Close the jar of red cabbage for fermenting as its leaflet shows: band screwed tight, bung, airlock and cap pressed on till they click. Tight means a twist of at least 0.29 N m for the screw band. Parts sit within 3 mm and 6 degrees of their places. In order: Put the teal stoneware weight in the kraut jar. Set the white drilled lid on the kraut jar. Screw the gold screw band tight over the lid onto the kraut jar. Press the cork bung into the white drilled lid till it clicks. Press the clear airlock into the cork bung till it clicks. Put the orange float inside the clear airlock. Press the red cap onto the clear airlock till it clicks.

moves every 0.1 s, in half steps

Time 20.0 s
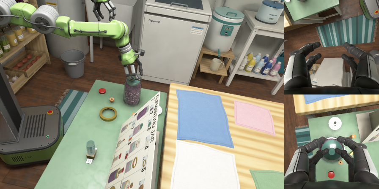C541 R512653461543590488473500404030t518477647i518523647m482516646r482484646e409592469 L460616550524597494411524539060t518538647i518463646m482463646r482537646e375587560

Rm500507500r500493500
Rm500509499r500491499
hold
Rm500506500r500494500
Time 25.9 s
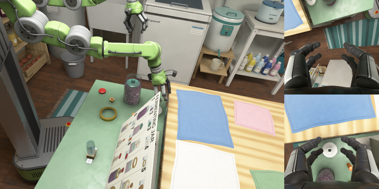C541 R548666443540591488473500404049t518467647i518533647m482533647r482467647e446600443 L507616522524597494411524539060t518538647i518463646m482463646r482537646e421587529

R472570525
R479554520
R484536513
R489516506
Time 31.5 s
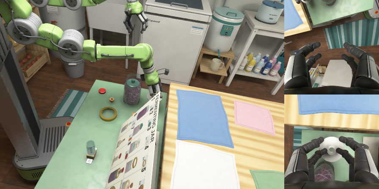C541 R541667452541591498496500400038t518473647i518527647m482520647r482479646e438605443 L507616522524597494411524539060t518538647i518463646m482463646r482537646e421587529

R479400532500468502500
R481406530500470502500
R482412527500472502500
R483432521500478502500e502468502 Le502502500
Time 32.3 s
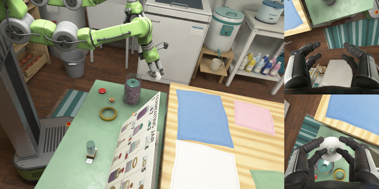C541 R535641460540591510525500403038t518473647i518527647m482520647r482479646e435597443 L507617522524597494411524539060t518538647i518463646m482463646r482537646e421587529

R498498500
hold
hold
hold
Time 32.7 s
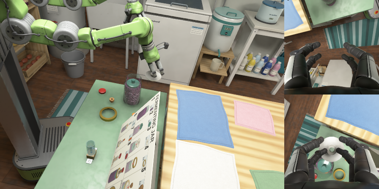C541 R535641460539591510526500403038t518473647i518527647m482520647r482479646e435597443 L507617522524597494411524539060t518538647i518463646m482463646r482537646e421587529

R478498504
R459500507
R437502510
R421502513
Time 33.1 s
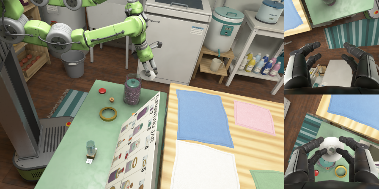C541 R526641461540591511526500403038t518473647i518527647m482520647r482479646e428600443 L507617522524597494411524539060t518538647i518463646m482463646r482537646e421587529

R415502512
R421504511
R445514509
R470524505
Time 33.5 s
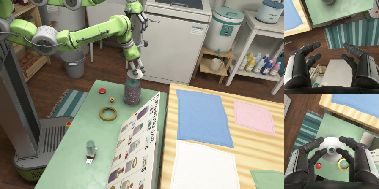C541 R512643463540591510526500403038t518473647i518527647m482520647r482479646e414604442 L506616522524597494411524539060t518538647i518463646m482463646r482537646e421587529

R488524504
R496520503
R498518500
R496516501
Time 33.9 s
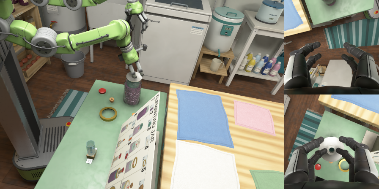C541 R512648463539591510526500403038t518473647i518527647m482520647r482479646e412606442 L507617522524597494411524539060t518538647i518463646m482463646r482537646e421587529

R496508501
hold
hold
hold
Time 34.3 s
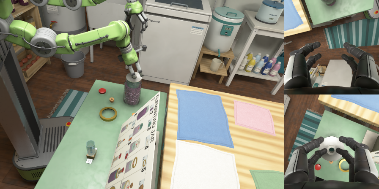C541 R511649463539591510526500403038t518473647i518527647m482520647r482479646e412606442 L507616522524597494411524539060t518538647i518463646m482463646r482537646e421587529

hold
hold
Rm500508500r500492500
Rr500493500
Rr500493500
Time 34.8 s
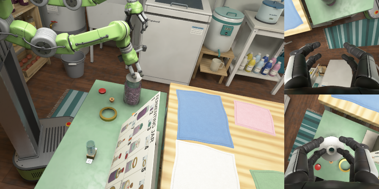C541 R511649463539591510526500403038t518473647i518527647m482524647r482475646e412606442 L507616522524597494411524539060t518538647i518463646m482463646r482537646e421587529

Rm500505500r500495500
Rm500502500r500499500
Rm500499500
Rm500499500
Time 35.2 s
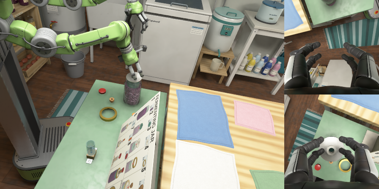C541 R511649463539591510526500403038t518473647i518527647m482528647r482471646e412606442 L507616522524597494411524539060t518538647i518463646m482463646r482537646e421587529

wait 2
Rm500495502r500505502
Rm500490499r500509499
Rm500489498r500510499
Rm500488496r500512497
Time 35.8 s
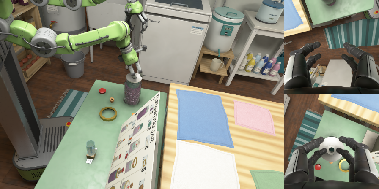C541 R511649463539591510526500403038t518473647i518527647m482520647r482478646e412606442 L507617522524597494411524539060t518538647i518463646m482463646r482537646e421587529

Rm500489497r500511498
Rm500488496r500511497
hold
hold
Rm500491497
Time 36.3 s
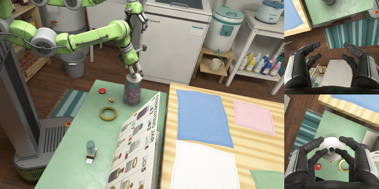C541 R511648463540591510526500403038t518473647i518527647m482516645r482482646e412606442 L507616522524597494411524539060t518538647i518463646m482463646r482537646e421587529

Rm500493498r500506498
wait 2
R496504499
hold
R496504499498500502500
R496506501497500507500
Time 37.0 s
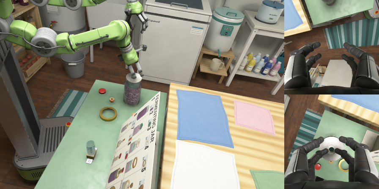C541 R511648463539592510525500403038t518473647i518527647m482516645r482483645e412606442 L507616522524597494411524539060t518538647i518463646m482463646r482537646e421587529

R498508500497500507500
R498508500499500506500
R498508500499500504500
hold
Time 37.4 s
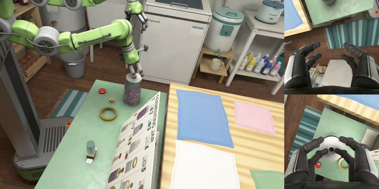C541 R512648463535593509525500403038t518473647i518527647m482516645r482483645e415604442 L507616522524597494411524539060t518538647i518463646m482463646r482537646e421587529

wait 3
Rm500506499r500493499
Rm500505499r500494499
Rm500505499r500494499
R496504501500500500500m500507499r500492500
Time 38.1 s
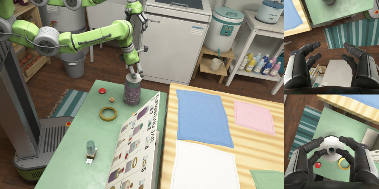C541 R511650463535593509525500403038t518473647i518527647m482520644r482478644e415605443 L507617522524597494411524539060t518538647i518463646m482463646r482537646e421587529

Rm500509500r500490501
Rm500508502r500495502
R498496500m500504502r500499502
Rm500501502r500502501
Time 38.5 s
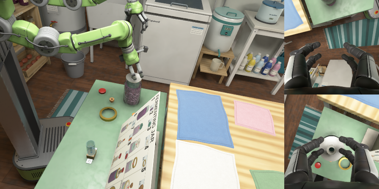C541 R511650463535593509525500403038t518473647i518527647m482529645r482470646e415605442 L507616522524597494411524539060t518538647i518463646m482463646r482537646e421587529

Rm500499501r500502501
hold
hold
R498486500t500497500i500503500m500502500r500498500
R496474501t500491500i500509500m500508500r500492500
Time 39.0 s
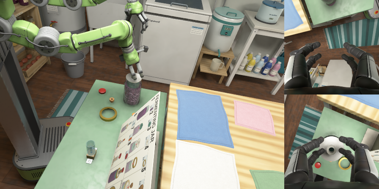C541 R511649463535593509525500403039t518472647i518528647m482528646r482472647e415604443 L507617522524597494411524539060t518538647i518463646m482463646r482537646e421587529

R496478501t500486500i500514500m500514500r500487500
Rt500483500i500517500m500517500r500483500
Rt500483500i500518500m500518500r500482500
Rt500483500i500518500m500518500r500482500
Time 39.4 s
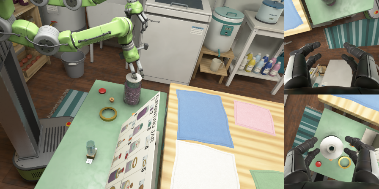C541 R511646463535593509525500403077t518453647i518546647m482546647r482454647e415604443 L507616522524597494411524539060t518538647i518463646m482463646r482537646e421587529

Rt500485500i500516499m500516500r500484500
hold
R498498500
Ri500502500 B495500500
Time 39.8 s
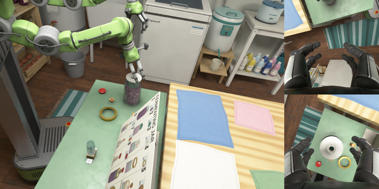C541 R511646463535593509525500403107t518438647i518561646m482561647r482439647e415604443 L507617522524597494411524539060t518538647i518463646m482463646r482537646e421587529

B483501500
B470502500
B465503500
B472502500
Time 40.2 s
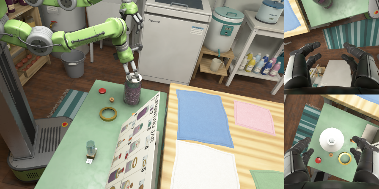C541 R502647461534594509525500403108t518438647i518562647m482562647r482438647e404604440 L497617520524597494411524539060t518538647i518463646m482463646r482537646e410587527

B486501500
hold
hold
hold
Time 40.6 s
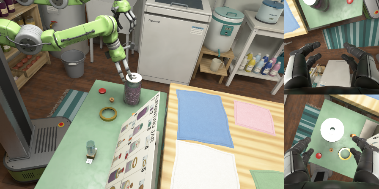C541 R497646460535593509525500403108t518438647i518562647m482562647r482438647e402604440 L492616519524597494411524539060t518538647i518463646m482463646r482537646e408587527

hold
hold
hold
hold
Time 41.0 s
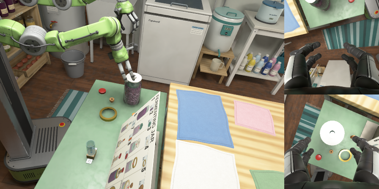C541 R498646461535593509525500403108t518438647i518562647m482562647r482438647e401604440 L493616519524597494411524539060t518538647i518463646m482463646r482537646e407587527

hold
hold
L507504503
Re502510500 Le500498500
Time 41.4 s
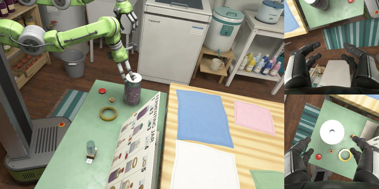C541 R498646461535593509525500403108t518438647i518562647m482562647r482438647e402604440 L494617519524597494411524539060t518538647i518463646m482463646r482537646e408587527

hold
hold
hold
hold
